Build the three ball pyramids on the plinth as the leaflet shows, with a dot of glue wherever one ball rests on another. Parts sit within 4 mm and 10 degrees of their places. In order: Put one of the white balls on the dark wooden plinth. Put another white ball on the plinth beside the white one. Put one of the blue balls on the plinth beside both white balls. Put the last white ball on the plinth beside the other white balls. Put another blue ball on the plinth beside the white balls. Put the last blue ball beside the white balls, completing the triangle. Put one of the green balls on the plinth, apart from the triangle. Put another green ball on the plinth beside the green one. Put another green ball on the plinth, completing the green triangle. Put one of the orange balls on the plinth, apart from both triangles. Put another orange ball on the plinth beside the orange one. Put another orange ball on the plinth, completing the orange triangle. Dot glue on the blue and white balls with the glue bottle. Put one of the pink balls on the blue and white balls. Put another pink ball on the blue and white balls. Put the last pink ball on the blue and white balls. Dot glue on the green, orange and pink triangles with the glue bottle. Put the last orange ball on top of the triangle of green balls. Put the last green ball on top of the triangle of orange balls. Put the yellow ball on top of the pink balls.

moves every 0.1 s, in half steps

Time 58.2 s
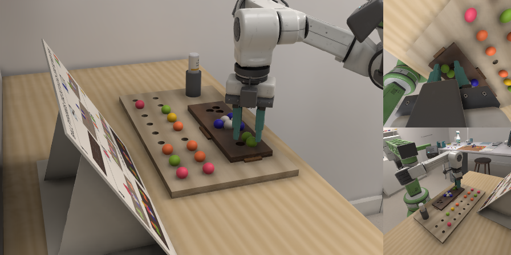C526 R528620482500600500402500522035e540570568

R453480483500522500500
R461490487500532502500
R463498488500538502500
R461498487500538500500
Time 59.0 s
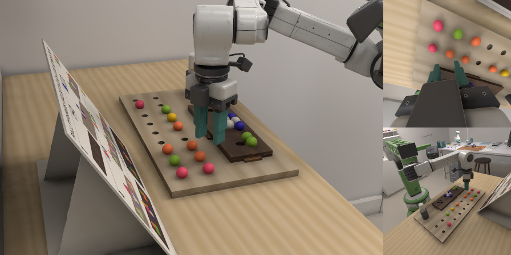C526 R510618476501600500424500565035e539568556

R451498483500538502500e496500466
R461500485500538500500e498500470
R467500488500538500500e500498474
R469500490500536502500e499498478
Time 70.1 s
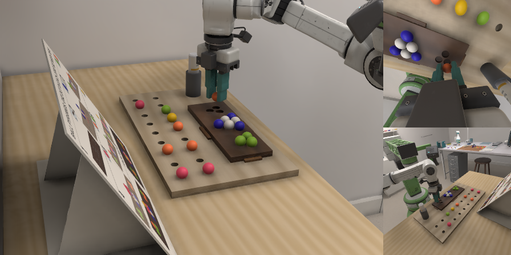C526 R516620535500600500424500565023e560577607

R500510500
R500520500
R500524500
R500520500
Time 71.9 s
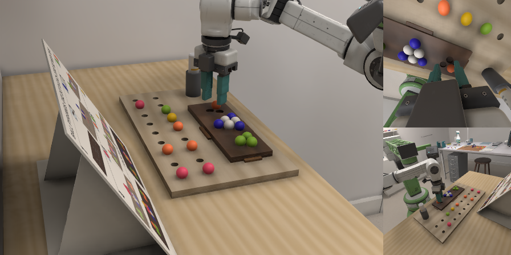C526 R514619528500600500422500563035e556575601

R472490406500472500500e447492420
R469498400500470500500e448494412
R469498398500472502500
R471500400500472502500
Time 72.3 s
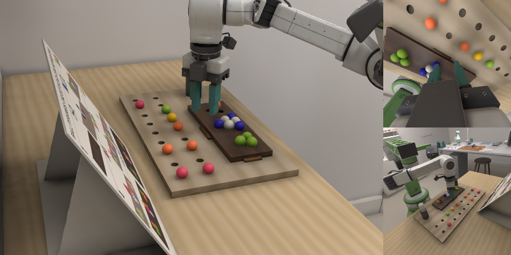C526 R507618507501600500411500546035e544575583

R474500406500470502500
R477504418500474500500
R479506430500482500500e481504431
R483512447e487504449
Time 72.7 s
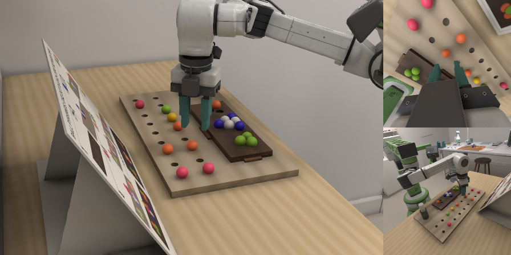C526 R502618490501600501404501529035e538576566

R489514461498496502500e492506467
R493514480
R498508494
R500504500
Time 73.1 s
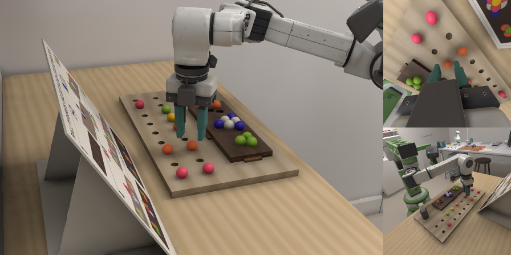C526 R500621484500600500404500527035e537577561

hold
hold
hold
hold
R502512500
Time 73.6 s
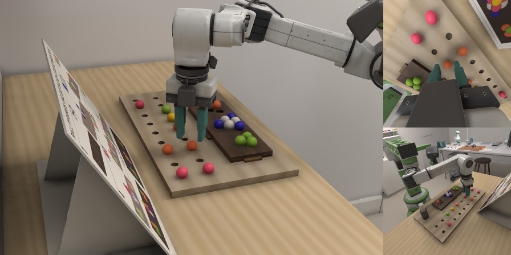C526 R500621484500600500404500527035e537578561

R502524498
R500530498
R500526500500502500485
R500520500
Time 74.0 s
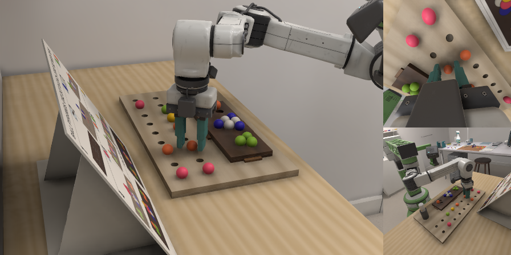C526 R500627484500600500404500528035e536581562

R500512500500500500500
hold
hold
hold
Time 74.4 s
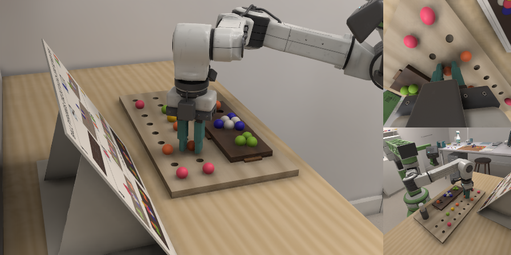C526 R500628484500600500404500528023e536582562

hold
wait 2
R500482500
R502464506
R512444529e511466521
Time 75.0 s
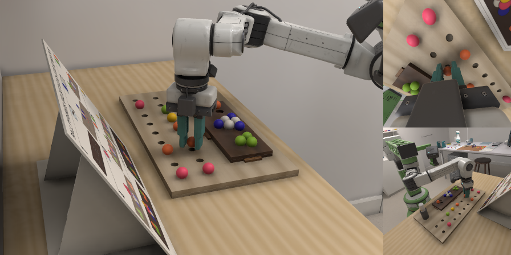C526 R500625484500600500404500527023e536580562

R522438556e521460551
R533452582500496500500e527474578
R538480599500492500500e534492596
R541494607500492500500
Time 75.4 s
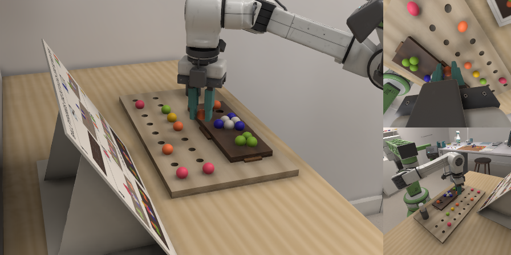C526 R507616500500600500403500525023e542575577

R541498607500492498500e551488602
R541504603502492498500e560474594
R538508593502494498500e557486584
R528514568500496498500e540506561
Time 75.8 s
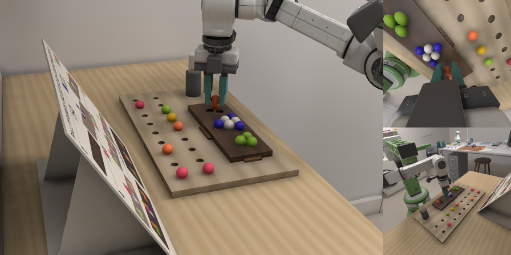C526 R515616521500600500402500520023e553572597

R517518543
R509516521
R503510508
hold
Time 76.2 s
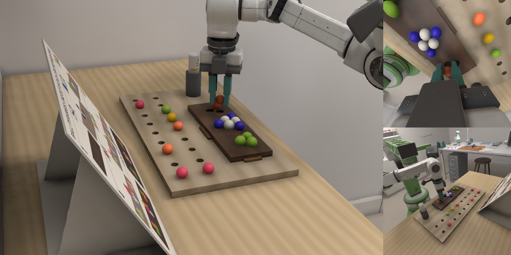C526 R518620527500600500402500519023e557575603

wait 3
R500500500
hold
hold
R500510498
R500520496
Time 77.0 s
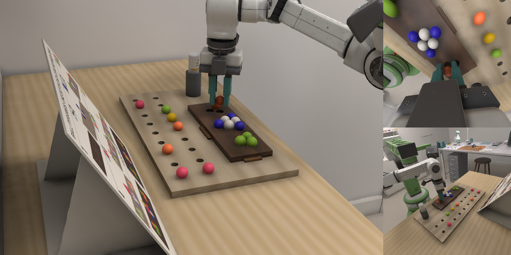C526 R517621527500600500402500519023e557575603

R500524496
R500522498
R500516500
R500510502500500502512
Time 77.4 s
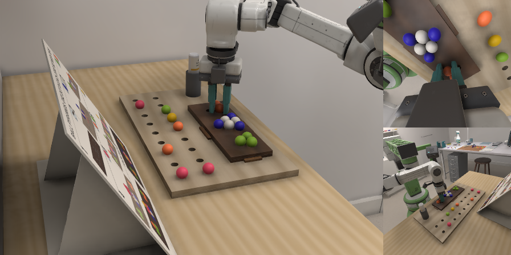C526 R517625527501600500402501519023e556578603

hold
R500502500500500500500
hold
hold
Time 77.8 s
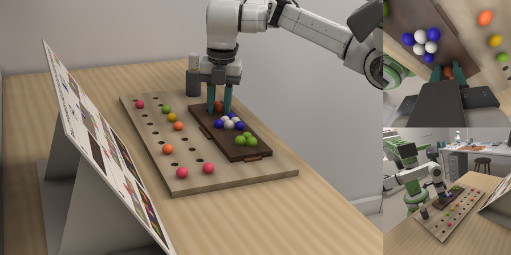C526 R517626527500600500402500519033e556579603

hold
hold
hold
R500484500
R496468498
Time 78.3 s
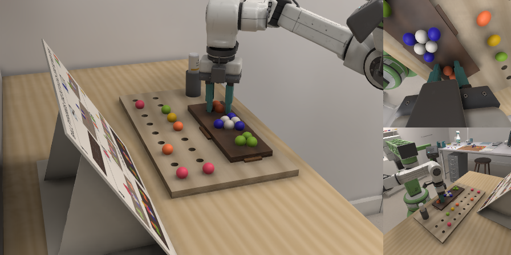C526 R517625527500600500402500519035e556578603

R483462489500506500500
R467468478500514500500
R468480476500524500500e484476467
R473490482500532500500e490476473
